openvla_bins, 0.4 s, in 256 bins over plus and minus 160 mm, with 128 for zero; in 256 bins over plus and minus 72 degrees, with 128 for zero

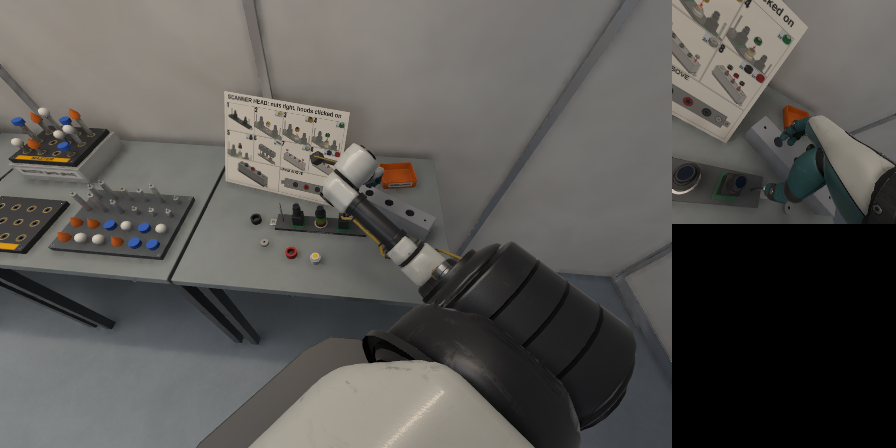R 69 -94 797, 1 58 82, 35 -77 54, 69, tips 15 5 124, 24 89 126, 6 88 126, -10 40 66, -22 39 60. Base. Head -41 53. Camera 1539, 0 -60 -80

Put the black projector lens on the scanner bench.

66 152 124 126 118 116 182 128 128 128 128 128 128 128 128 128 128 128 128 128 128 128 128 128 128 128 128
